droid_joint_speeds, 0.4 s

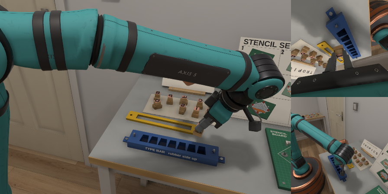R joints 4 11 96 22 93 -136, 691 37 101, -29 39 -87, -78 -63 -2, 21. Camera 369 -419 542, 26 80 -54, 96 -29 2

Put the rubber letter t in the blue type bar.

[0.00, 0.07, 0.04, -0.15, -0.01, -0.37, 0.99]
